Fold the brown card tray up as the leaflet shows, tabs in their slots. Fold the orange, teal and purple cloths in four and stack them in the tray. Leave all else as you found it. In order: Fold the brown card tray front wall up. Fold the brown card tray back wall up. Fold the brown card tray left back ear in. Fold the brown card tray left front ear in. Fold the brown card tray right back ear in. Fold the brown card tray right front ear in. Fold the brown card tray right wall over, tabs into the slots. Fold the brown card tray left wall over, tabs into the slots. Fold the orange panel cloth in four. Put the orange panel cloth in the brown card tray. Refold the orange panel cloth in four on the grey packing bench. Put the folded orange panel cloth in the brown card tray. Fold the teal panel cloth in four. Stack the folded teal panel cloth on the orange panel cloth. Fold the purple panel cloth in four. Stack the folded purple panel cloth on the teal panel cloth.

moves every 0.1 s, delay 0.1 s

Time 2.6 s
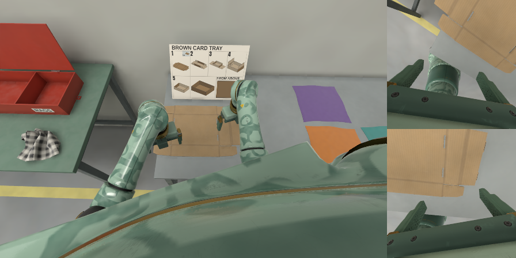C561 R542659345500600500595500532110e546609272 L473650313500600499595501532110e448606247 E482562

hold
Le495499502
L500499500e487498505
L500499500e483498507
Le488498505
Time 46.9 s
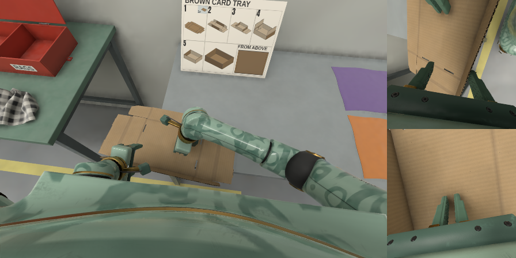C563 R485651313467594506519501598013e567596275 L453638295510587549482550415071e387587229 E507563

L503497514
R500511499 L503500515
L503503515
L503505514
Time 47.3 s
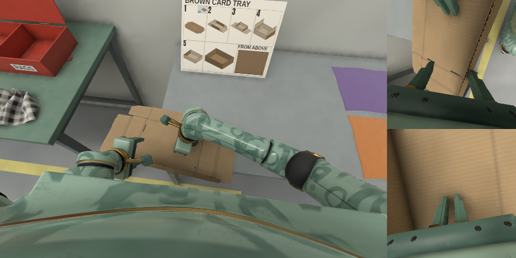C563 R485651313467594506519500598013e567596276 L454637301510587549482550415071e390590233 E507563

L502506513
L502507512
L502508511
L501509509
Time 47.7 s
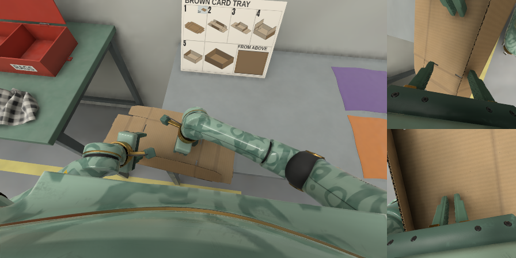C563 R485651313467594506519500598013e567596276 L455638306510587549482550415070e392593236 E507563

L501508507
L500507505
L500506503
L500506503
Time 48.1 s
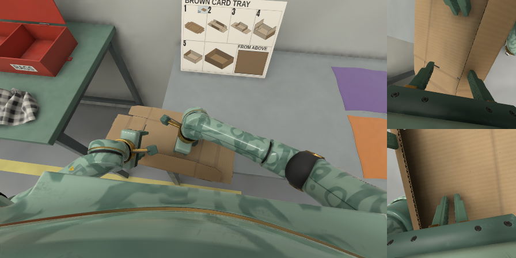C563 R485651313467594506519500598013e567596276 L456641309510587549482550415070e393594238 E507563

hold
hold
hold
hold
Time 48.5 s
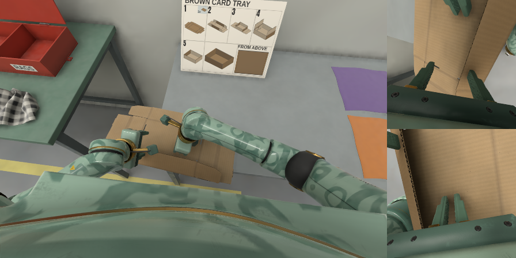C563 R485651313466594506519500598013e567596276 L456641309510587549482550415069e393594238 E507563

hold
hold
hold
L499504501
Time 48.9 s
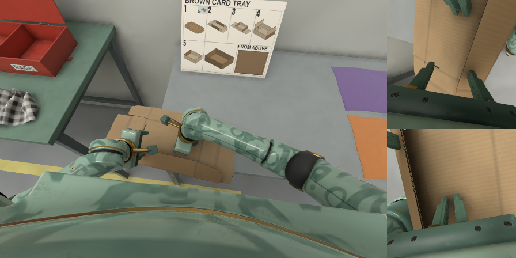C563 R485651313466594506519500598013e567596276 L456641309510587549482550415069e393594238 E507563

L498503500500500499500
L498500497
L497497493
L497495491
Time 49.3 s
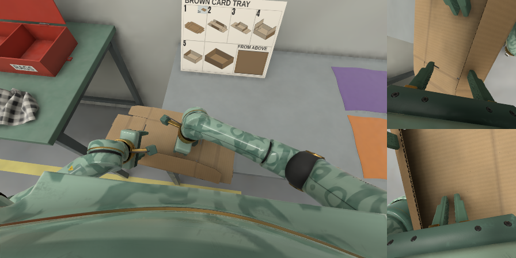C563 R485651313466594506519501598013e567596275 L455641308511587549482550415070e392593238 E507563

L497495490
L497496489
L497497488
L497499489
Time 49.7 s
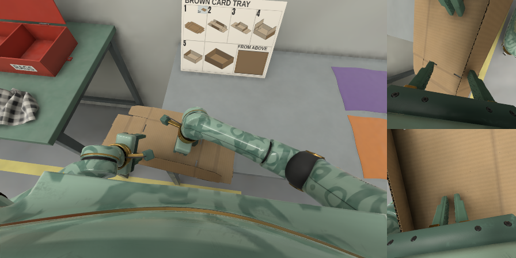C563 R485651313466594506519501598013e567596275 L454638303511587549482550415070e390591235 E507563

L497500490
L497502491
L498503493
hold
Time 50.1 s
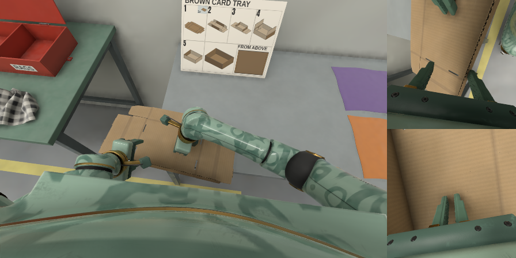C563 R485651313466594506519501598013e567596275 L453638299511586549482550415070e388588231 E507563

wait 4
L499501502
hold
hold
hold
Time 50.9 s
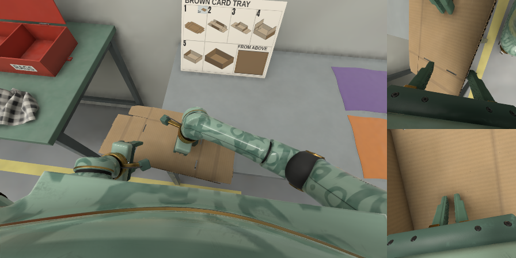C563 R485651313467594506519501598013e567596275 L453638298511587549482550415070e387587231 E507563

L501498503
L502496506500501501500
L502496509
L502498512
L503500514
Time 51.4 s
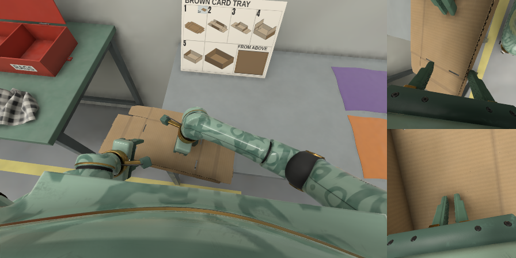C563 R485651313467594506519501598013e567596275 L454637300510587549481550415071e388589232 E507563

L503502515
L503504514
L502506513
L502507511
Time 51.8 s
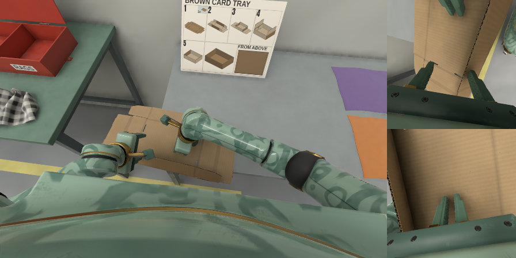C563 R485651313467594506519500598013e567596275 L455638305510587549481550415071e391592236 E507563

L501507509
L501505506
L500503503
hold
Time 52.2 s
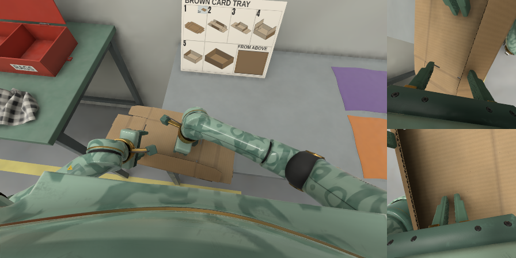C563 R485651313466594506519501598013e567596275 L455640308510587548481550415070e392593238 E507563

hold
L500502502
L500504503
L500506504
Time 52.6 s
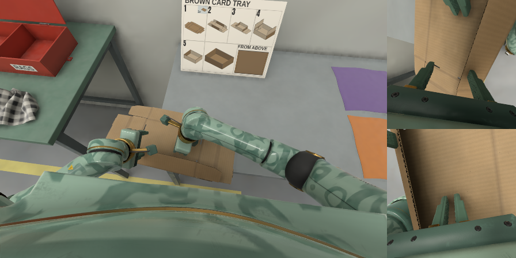C563 R485651313466594506519500598013e567596276 L456640309510587549481550415070e392593238 E507563

L500507505
L501508505
L501509505
L500500501500500500500
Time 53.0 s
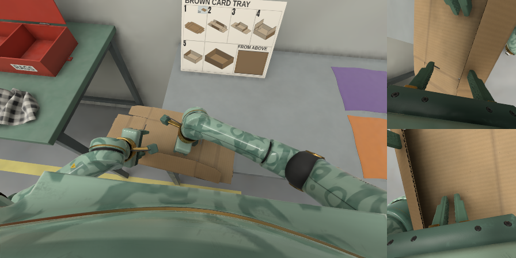C563 R485651314467594506519500598013e567596276 L456641310510587548481549415069e393594239 E507563

hold
L500501502
hold
hold
hold
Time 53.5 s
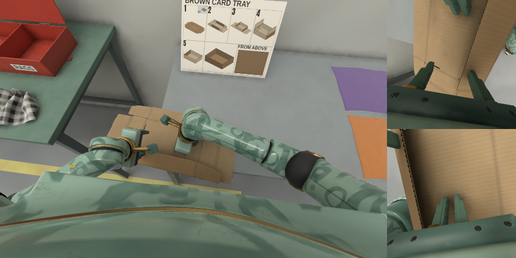C563 R485651313467594506519500598013e567596276 L456641309510587548481549415071e393594239 E507563

L500501502501500499500
hold
hold
L500502503501499500500
hold
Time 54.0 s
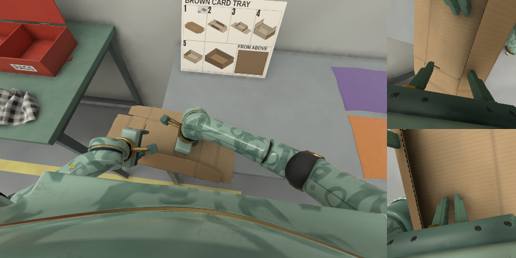C563 R485651313467594506519500598013e567596276 L456641309511587548481549415071e393594239 E507563

hold
L500501502501500499500
hold
hold
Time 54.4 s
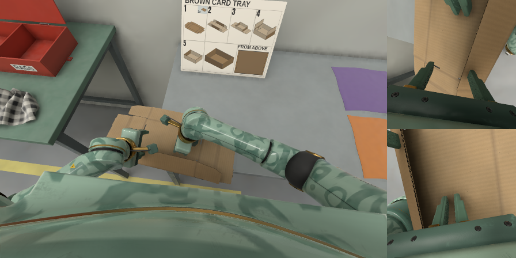C563 R485651313466594506519500598013e567596276 L456641309510587548481550415071e393594239 E507563

hold
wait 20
L499497497501499499500
L497493492
L497493489501499499500
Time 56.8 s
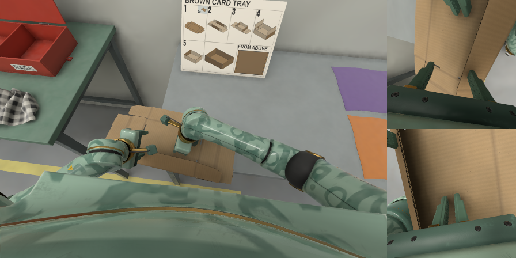C563 R485651313466594506519501598013e567596275 L455640308511586549482550415070e392593238 E507563

L497494488
L497494487
L496495486
L496497485
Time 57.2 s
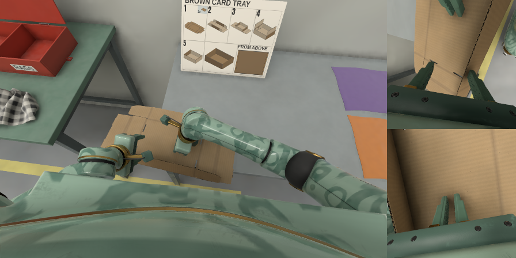C563 R485651313466594506519501598013e567596275 L454636302511586550483551416070e389590234 E507563

L497497485
L497497486
L498498491
hold
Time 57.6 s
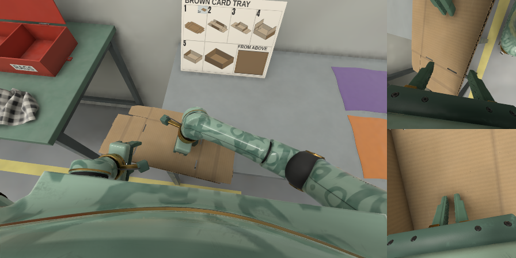C563 R485651313466594506519500598013e567596275 L453635296511586550483551416070e387587229 E507563

hold
hold
L498503501492500502520
L497505502484500504500
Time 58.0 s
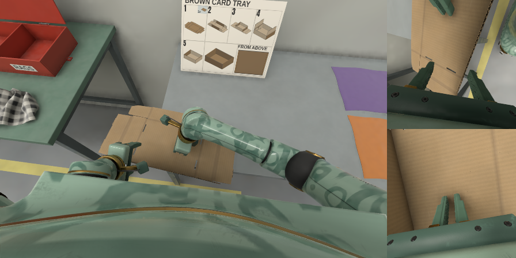C563 R485651313466594506519500598013e567596275 L453635295510587548483550415070e386586229 E507563

L498504503481501504490
L499502503481501504483
L499499504482501504500
L499496505483500504503
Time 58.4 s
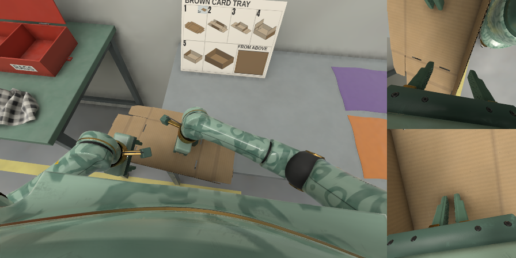C563 R485651313467594506519500598013e567596275 L452636296505597524480524405073e392593237 E507563

L500494506483500504500
L500493507485500503505
L500494512490500502500
L500496517494500501505
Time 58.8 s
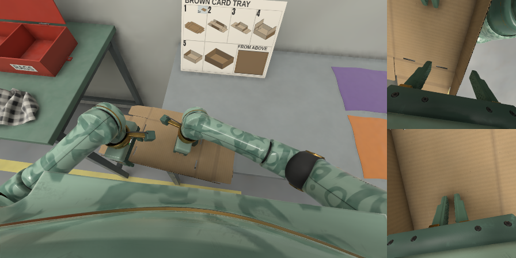C563 R485651313466594506519501598013e567596275 L452634299500600502479502402079e397597252 E507563

L500497522496501501500
L500498525497501501505e501492529
L501498527497500500500
L501498529498500500505
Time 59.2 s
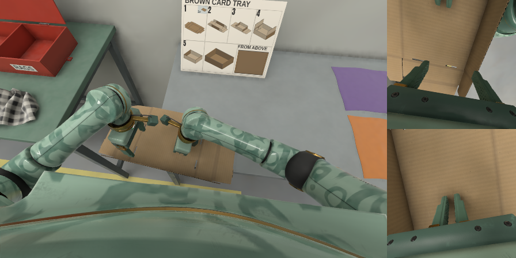C563 R485651313466594506519501598013e567596275 L452633308499600496478495402089e398595264 E507563

L502498530498500500500
L502499530497500500505e506491527
L501499529497500501500
L501499527498500501500
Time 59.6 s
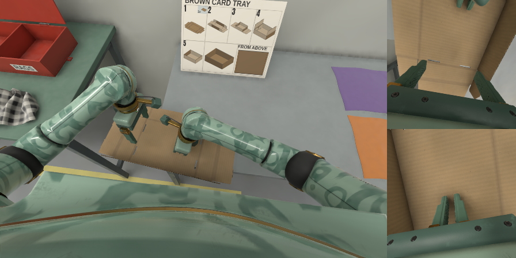C563 R485651313466594506519501598013e567596275 L452632321498600491479491403099e401591276 E507563

L503500525496500501500
L504502524494500501504
L503505525494500501500e516491524
L503506526494500501500e517490524
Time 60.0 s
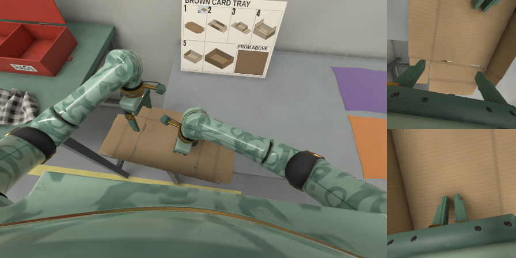C563 R485651313466594506519501598013e567596275 L454632332496599483479483404103e407588286 E507563

L503507526493500502500
L503509525493500502505
L503510522494500501500
L503511517494500501500
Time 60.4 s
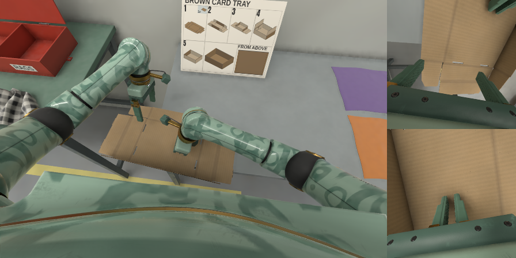C563 R485651313466594506519501598013e567596275 L455636343494596472480472406108e417584297 E507563

L502512512494500502500
L501512508494500502500
L500512504
L500513501
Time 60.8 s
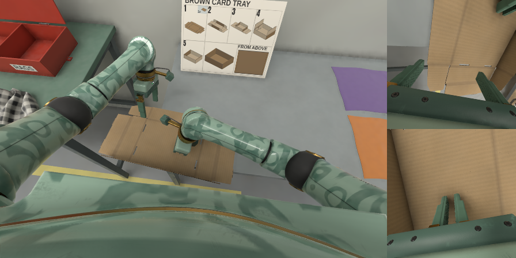C563 R485651313466594506519501598013e567596275 L455641347492593463480462409108e428582303 E507563

L500515499
L500515500
L499510500500500500500
hold
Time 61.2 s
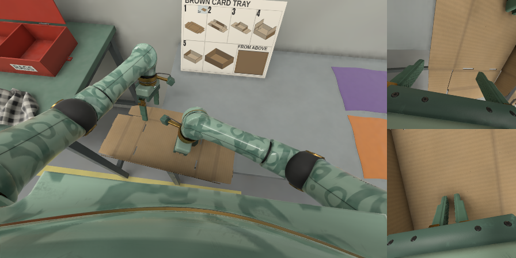C563 R485651313466594506519501598013e567596275 L456646347492593463480463409108e430583302 E507563

hold
hold
L500507500
L500512499
L499514497
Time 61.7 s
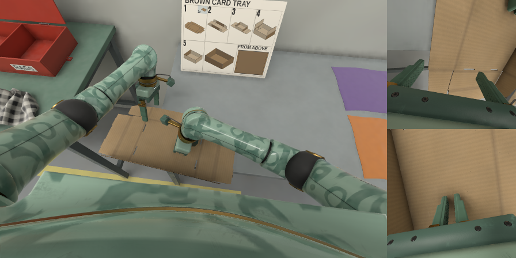C563 R485651313466594506519501598013e567596275 L455648347492593464481463409108e431584302 E507563

L498512495
L498509495
L499505495
L498500495
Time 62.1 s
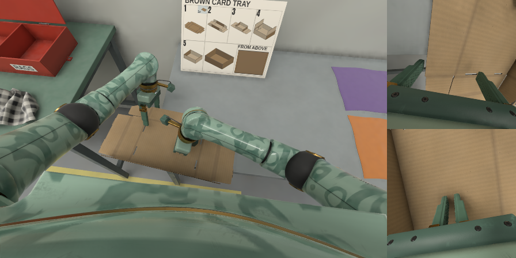C563 R485651313466594506519501598013e567596275 L455653345492593464480463409108e431585301 E507563

L498495496
L499492498
L499491498
L499490498
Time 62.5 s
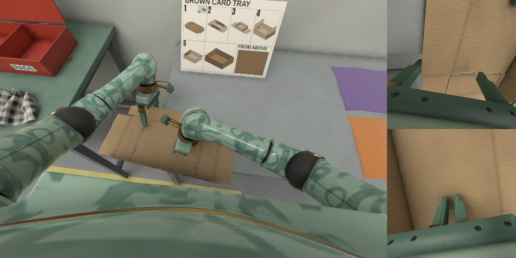C563 R485651313466594506519501598013e567596275 L455651343492593464481463409109e428586299 E507563

R501511499 L499488497
L499487495
L499487494
R501510499 L499487493e491501496
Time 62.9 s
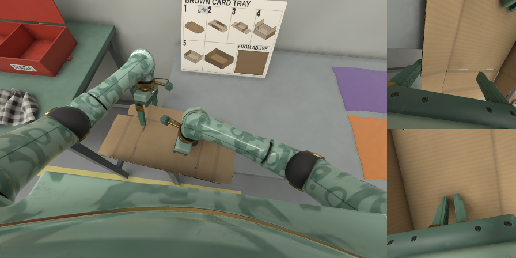C563 R485651313466594506519501598013e567596275 L454646341492593464481463409110e425586298 E507563

L499488491e489500496
L499489490e484495498
L498489488e481492500
L498491487e482494499
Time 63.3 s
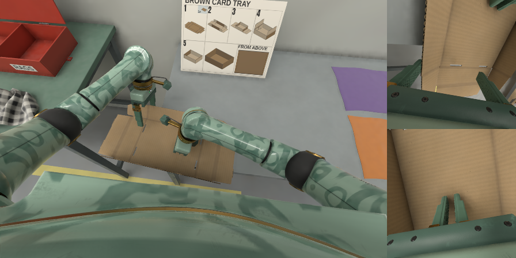C563 R485651313466594506519501598013e567596275 L453641338492593464481463409110e420585297 E507563

L498493487
L499493488
L499494488
L498495488
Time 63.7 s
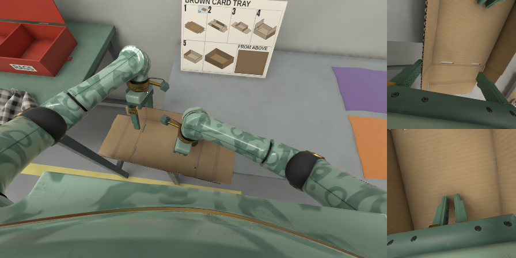C563 R485651313466594506519501598013e567596275 L452638333492593464481463409110e413583296 E507563

L498496488
L498497487
L498499487
L498501487
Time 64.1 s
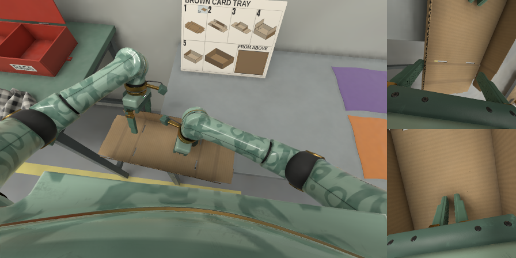C563 R485651313466594505519501598013e567596275 L451636328492593464481463409110e408582294 E507563

L498503487
L498505488
L498506490
L498507491
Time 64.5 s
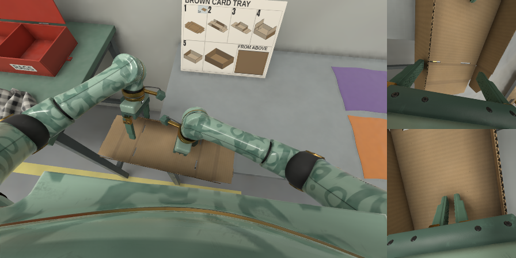C563 R485651313466594505519501598013e567596275 L450637323492593464481463409109e405583291 E507563

L499508493
L499507494
L499506496
hold
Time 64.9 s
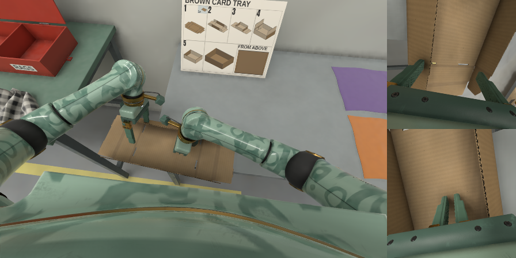C563 R485651313466594506519501598013e567596275 L450639320492593464481464409109e404584289 E507563

hold
R502511500
hold
hold
L500503499
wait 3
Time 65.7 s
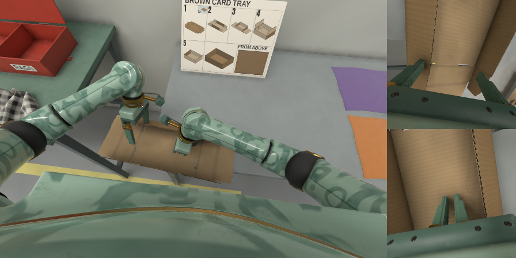C563 R484651313466594506519501598013e567596275 L450640320492593465481464409108e404585288 E507563

hold
hold
hold
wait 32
L499504498e503504496
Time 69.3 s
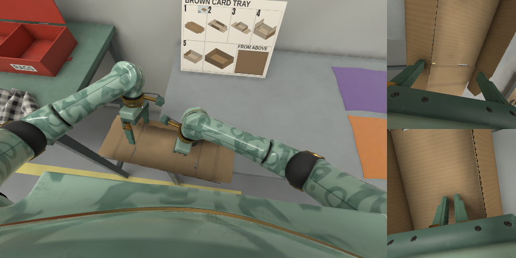C563 R484651313466594506519501598013e567596275 L450640320492593465481464409108e404585288 E507563

L499505498
L500502500
L501498504
L502494508
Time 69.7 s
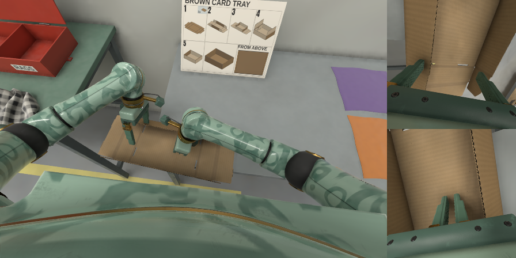C563 R484651313466594506519501598013e567596275 L450640320492593465481464409109e404586288 E507563

L503492511
L503492514
L503492516
L504493517
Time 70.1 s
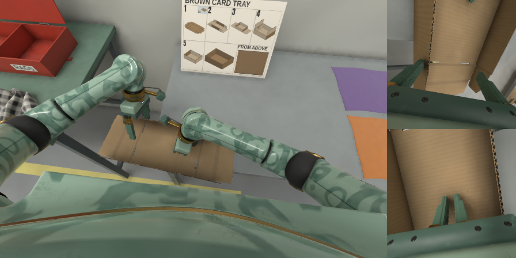C563 R484651313466594506519501598013e567596275 L451637324492593464481463409109e406583292 E507563

L504495518
L504496517
L502496515501500500487e505492511
L500496514504496500500
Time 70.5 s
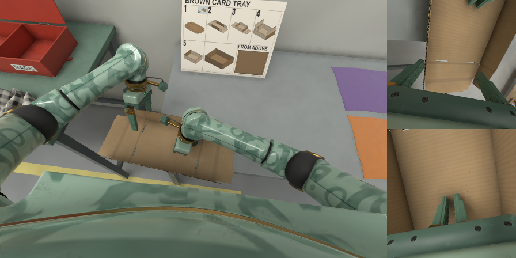C563 R484651313466594506519501598013e567596275 L452634331492593463481462409108e410581297 E507563

L497496514507492500475
L496497513508490501500
L495498513508490501485
L495498514508490501500
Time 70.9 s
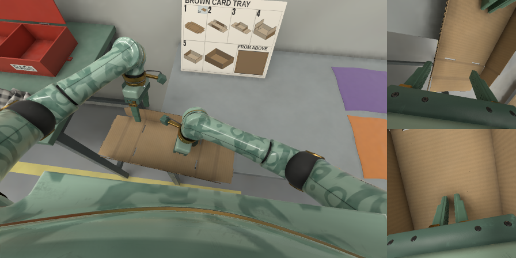C563 R485651313466594506519501598013e567596275 L452632337494595471490470405080e409579298 E507563

L494499514508490501485
L493500514509490500500
L493500514509490500484
L491501514507487501500
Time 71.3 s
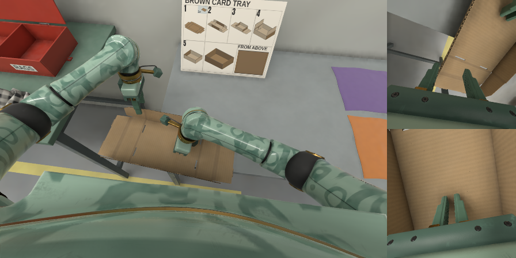C563 R484651313466594506519501598013e567596275 L449632343497598482505483402049e407580296 E507563

L490502515506484500483
L489504515506484499500
L488504515506484500484
L488505513506483500500
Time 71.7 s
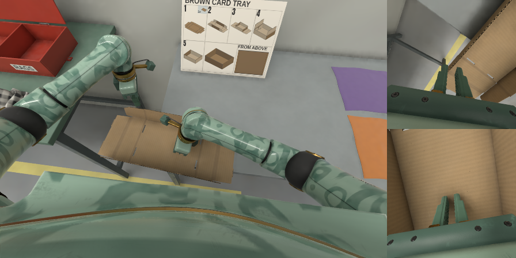C563 R484651313466594506519501598013e567596275 L445633349499600492527493404016e404580294 E507563

L490506511506483500500
L492508508504486500500
L495509506501488500500
L496512504500489500500
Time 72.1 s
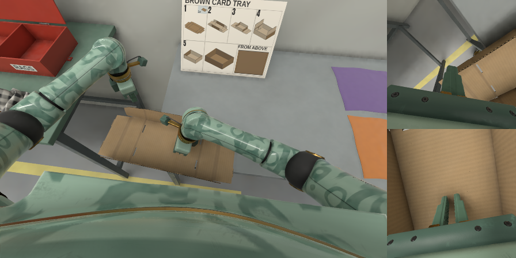C563 R485651313466594506519501598013e567596275 L440635353500600500549500413000e403581292 E507563

L496515503500489500500
L497518502500489500500
L498518500500489500500
L498511494500488500500
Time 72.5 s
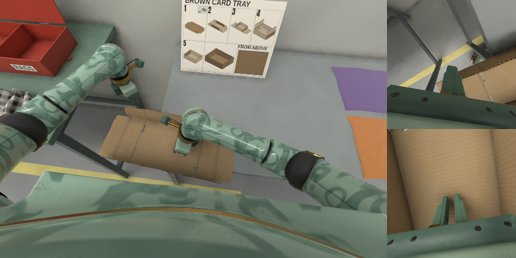C563 R485651313466594506519501598013e567596275 L439641355500600500563500423000e405583291 E507563

L496504487500488500500e492506487
L494500483500488500500
L494500481500487500500
L496501480500487500500
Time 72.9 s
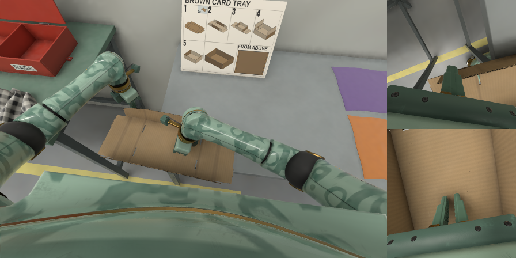C563 R485651313466594506519501598013e567596275 L437644350500600500576500435000e402585287 E507563

L498501480500486499500
L501501481499486499500
L504501482499487500500
L508501483499487500500
